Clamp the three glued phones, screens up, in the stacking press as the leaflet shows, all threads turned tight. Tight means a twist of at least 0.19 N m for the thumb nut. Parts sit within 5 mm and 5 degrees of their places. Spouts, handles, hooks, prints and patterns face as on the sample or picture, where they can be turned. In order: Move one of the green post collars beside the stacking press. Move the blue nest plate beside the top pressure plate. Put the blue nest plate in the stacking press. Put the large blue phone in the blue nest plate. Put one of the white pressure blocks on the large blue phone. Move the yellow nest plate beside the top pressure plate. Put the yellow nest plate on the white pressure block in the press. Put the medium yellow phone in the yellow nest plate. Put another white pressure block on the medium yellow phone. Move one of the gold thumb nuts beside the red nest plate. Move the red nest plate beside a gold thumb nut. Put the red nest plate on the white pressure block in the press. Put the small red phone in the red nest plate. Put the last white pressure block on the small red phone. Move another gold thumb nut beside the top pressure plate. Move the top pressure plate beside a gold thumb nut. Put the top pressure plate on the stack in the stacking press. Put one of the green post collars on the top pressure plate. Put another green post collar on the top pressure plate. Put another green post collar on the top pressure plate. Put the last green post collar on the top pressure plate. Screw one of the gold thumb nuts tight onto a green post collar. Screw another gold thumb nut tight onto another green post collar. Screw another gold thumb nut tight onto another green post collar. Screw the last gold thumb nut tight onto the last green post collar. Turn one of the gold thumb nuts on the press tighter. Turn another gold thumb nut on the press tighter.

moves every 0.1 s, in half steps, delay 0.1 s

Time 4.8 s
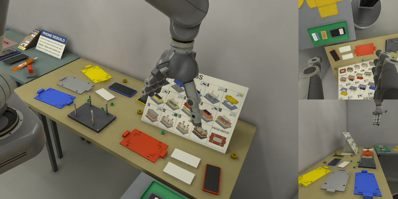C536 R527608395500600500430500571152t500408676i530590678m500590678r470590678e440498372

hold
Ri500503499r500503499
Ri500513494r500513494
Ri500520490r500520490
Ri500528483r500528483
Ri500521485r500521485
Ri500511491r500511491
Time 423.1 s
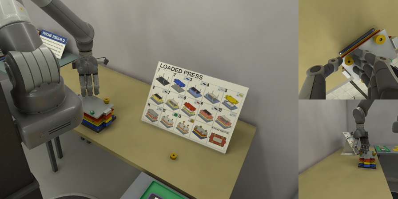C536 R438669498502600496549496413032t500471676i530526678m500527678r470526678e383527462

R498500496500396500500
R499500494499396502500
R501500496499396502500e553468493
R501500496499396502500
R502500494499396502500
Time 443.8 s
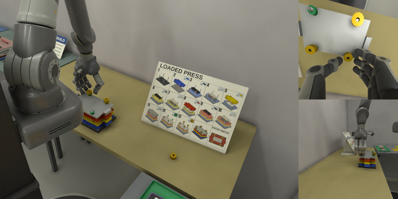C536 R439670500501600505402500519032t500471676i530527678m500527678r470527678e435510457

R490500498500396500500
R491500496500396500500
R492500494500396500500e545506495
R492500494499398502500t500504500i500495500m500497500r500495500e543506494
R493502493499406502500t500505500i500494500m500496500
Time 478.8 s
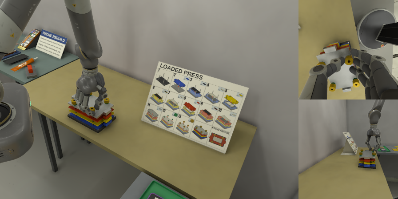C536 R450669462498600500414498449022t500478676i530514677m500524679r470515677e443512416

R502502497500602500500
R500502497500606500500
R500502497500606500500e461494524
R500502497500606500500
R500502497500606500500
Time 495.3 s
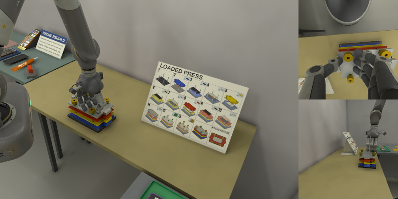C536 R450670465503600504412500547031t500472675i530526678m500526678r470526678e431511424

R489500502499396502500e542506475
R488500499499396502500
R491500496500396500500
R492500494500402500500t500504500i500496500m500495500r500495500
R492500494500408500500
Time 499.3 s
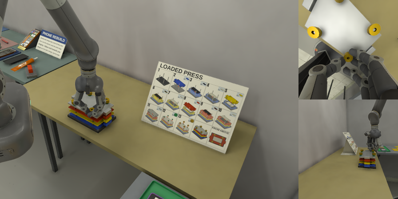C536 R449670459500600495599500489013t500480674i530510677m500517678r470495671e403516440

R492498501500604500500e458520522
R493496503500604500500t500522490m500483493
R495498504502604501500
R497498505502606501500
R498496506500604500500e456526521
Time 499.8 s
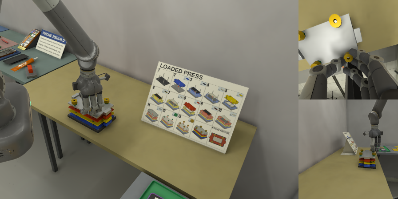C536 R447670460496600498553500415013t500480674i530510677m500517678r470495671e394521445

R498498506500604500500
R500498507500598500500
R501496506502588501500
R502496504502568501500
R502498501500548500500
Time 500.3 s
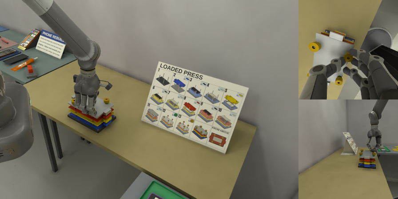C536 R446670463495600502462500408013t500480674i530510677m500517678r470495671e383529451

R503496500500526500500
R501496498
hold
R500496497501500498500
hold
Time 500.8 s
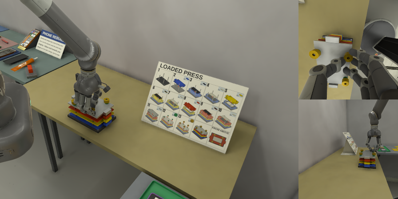C536 R446670463495600502451500413013t500480674i530510677m500517678r470495671e382530451

hold
Rt500517493i500489496m500487495
Rt500506498i500496499m500495499
Rt500499500i500501500m500501500r500501500
R501498498t500498500i500502500m500502500r500502500
Rt500498499i500503499m500503499r500504500
Rt500497500i500504500m500504500r500505501
Rt500491500i500515500m500508500r500520504
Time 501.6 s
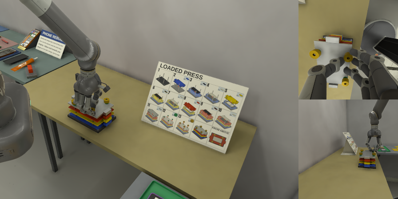C536 R447670463496600503451500413021t500476675i530514677m500521678r470498672e381530451

Rt500489501i500516501m500506501r500522505
Rt500492501i500510501m500504500r500522505
Rt500499501m500501500
Rt500503501r500508502
Rt500504500i500499500
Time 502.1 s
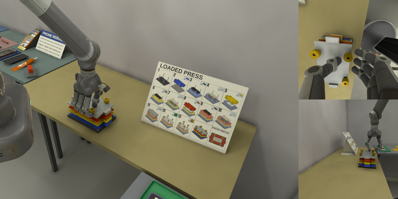C536 R446670463496600503451500413034t500469676i530527678m500526678r470524678e381530451

R500498500500498500500
R500490497500482500500
R499482494500462500500
R499474494500440500500
R499472492499422502500e519464469
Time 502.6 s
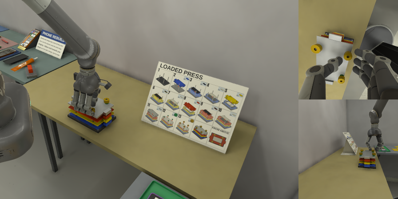C536 R446666462495600501477500403032t500471676i530526678m500526678r470526678e384525447

R499480492499410502500e525466471
R500490493500402500500
R499496494500398500500
R498498496500398500500
R497498500500398500500
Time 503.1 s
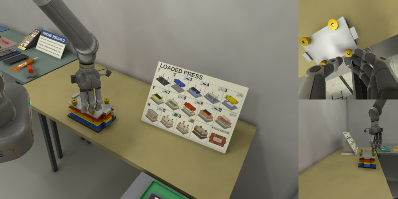C536 R446664460496600497564500423032t500471676i530526678m500526678r470526678e393516440

R496498502500398500500
R495500504498398499500
R493500507498400499500
R492500511500400500500e519488487
R490500515499398502500
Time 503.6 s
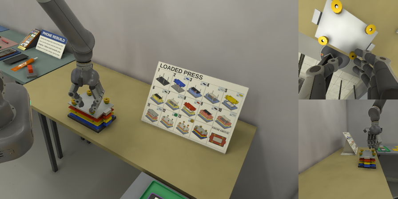C536 R444664462501600495599500511032t500471676i530526678m500526678r470526678e399512435

R489500516499398502500
R487498518500398500500
R486498520500400500500
R482500522500400500500
R481500523500398500500
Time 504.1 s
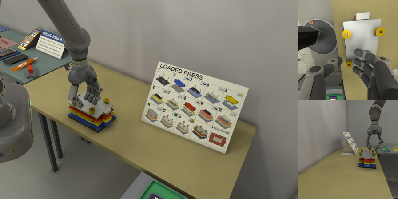C536 R441663468505600497547500588032t500471676i530526678m500526678r470526678e405509431

R480500522499398502500
R478498524499400502500e521496490
R477498523502398501500e521498490
R475500522502398501500
R475500519500398500500
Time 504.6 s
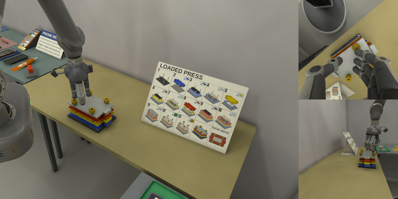C536 R435663474505600502452500588032t500471676i530526678m500526678r470526678e412508428

R476500517500400500500
R474500516500400500500
R475500512499398502500
R477500508499398502500
R479500505502398501500
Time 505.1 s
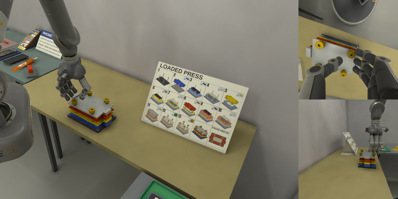C536 R428663478501600504400500509032t500471676i530526678m500526678r470526678e421509426

R481500503502398501500e535506492
R486502500500398500500
R488508496500400500500
R492518494499406502500
R495526494500416500500t500504500i500495500m500496500r500495500
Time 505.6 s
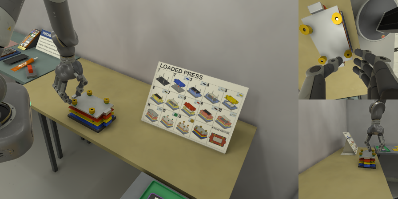C536 R424665478496600503435500424032t500471676i530526678m500526678r470526678e432512425

R496526495500434500500t500505500m500495500
R496522495500454500500i500495500m500495500r500494500
R500512497502476501500t500505500i500494500m500495500r500494500
Rt500505500i500495500m500495500r500495500
R501498498500500500500i500494500m500495500r500494500
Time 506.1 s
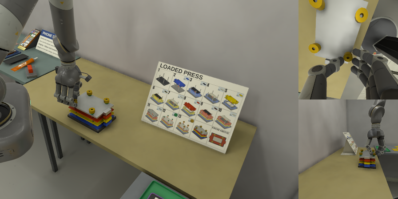C536 R423670477495600502468500405019t500477676i530519678m500519678r470518678e437516427

Rt500499500i500494500m500495500r500494500
Ri500494500m500500499r500494500
Ri500494500r500494500
Ri500494500m500501500r500494500
Rt500507498i500497499m500496500r500498499
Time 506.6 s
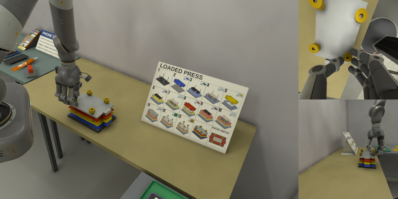C536 R423670477495600502468500405020t500475676i530512679m500519678r470509679e437516427

R502500501500502500500t500517494i500492496m500491498r500494497
R500500503500518500500t500519493i500491495m500490497r500494496
R502500504500538500500t500519493i500490495m500490496r500494497
R504500505500562500500t500520491i500488494m500488495r500495497e469492510
R505500503500580500500t500522490i500486494m500486495r500496498
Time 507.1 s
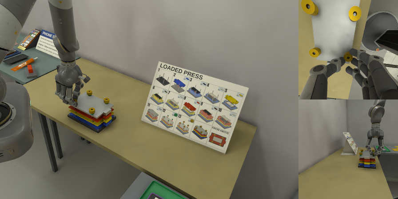C536 R423670478496600503443500418014t500480675i530512678m500518678r470502674e434515428

R507500505500594500500t500524488i500485493m500484494r500496498
R508500503500602500500t500525488i500484493m500483493r500496498
R509498501500604500500
R510498500501606498500
R511500498500606497500
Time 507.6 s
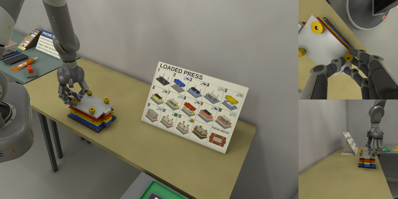C536 R426670479499600505400499499013t500481675i530512678m500518678r470497672e423513431

R509498497498606499500e444496514
R509498494500604500500e445498513
R509498494501604498500e448500512
R507498493500604497500
R506498492498604499500
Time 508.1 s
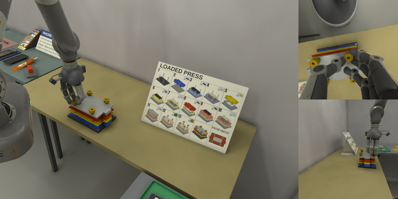C536 R428670478503600503437500578013t500481675i530512678m500518678r470497672e412513434

R504498491500604500500
R502498490501604498500
R501498488498604499500
R500498490498604499500
R497498491498604499500e446512514
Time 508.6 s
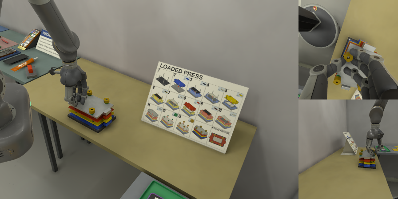C536 R429670475504600498541500591013t500481675i530512678m500517678r470497672e398514438

R496498492498606499500e446514514
R495498494500606500500e452514513
R495498494500604500500
R493498495500604500500
R492498497500606500500
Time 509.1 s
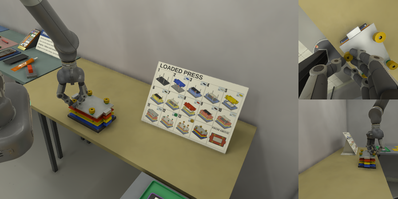C536 R426670473501600496599500515012t500481675i530512678m500517678r470497672e386518441

R493498500500606500500
R493498503499604502500
R495498504499604502500e450528512
R497498505500606500500
R498498506500606500500
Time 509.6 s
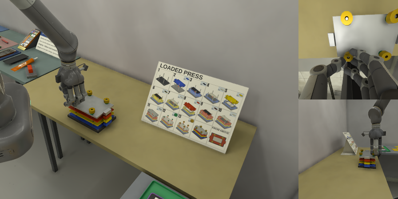C536 R423670474496600497566500425012t500481675i530512678m500517678r470497672e373525444

R498498506500604500500t500523489i500483492
R501498506500598500500
R503498507500588500500
R504498505500570500500
R504498501500550500500
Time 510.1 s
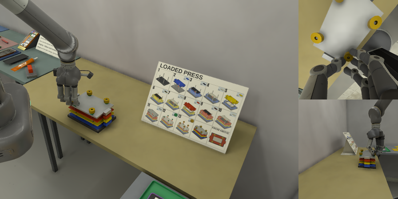C536 R423670477495600500492500400012t500481675i530512678m500517678r470497672e364531445

R504498498500526500500
R504498498500508500500
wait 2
Rt500512495i500491496m500491497
Rt500499500i500499500m500499500
Rt500498500i500501500m500501500r500502500
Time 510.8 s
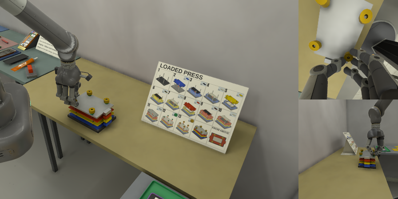C536 R423670477495600501475500403015t500480675i530513678m500518678r470497672e361533446

Rt500498500i500502500m500502500r500503501
Rt500497499i500504499m500503499r500505500
Rt500492500i500512500m500507500r500515503
Rt500489500i500514499m500509499r500521504
Rt500492501i500509500m500506500r500521505
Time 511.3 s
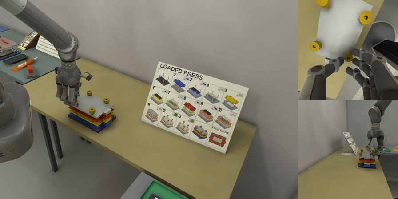C536 R423670477495600501476500403030t500472675i530523678m500525678r470511674e361533446

Rt500498501m500501500r500514503
Rt500502500r500508502
Rt500503500r500504501
Rr500503501
R500500497500490500500
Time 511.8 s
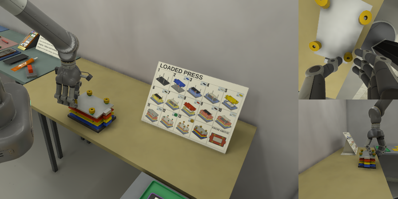C536 R423670477495600501476500403032t500471676i530527678m500527678r470525678e361533446

R501500496500472500500
R502500494500450500500e518486498
R502498494500430500500
R501498491500414500500
R504500491500402500500
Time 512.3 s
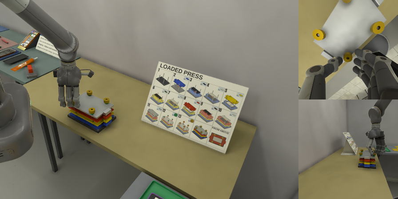C536 R423670475496600499528500404032t500471676i530527678m500527678r470526678e368528445

R507500490499396502500
R507498493499396502500
R508498496500396500500e537478492
R509500497500396500500
R509500497500396500500
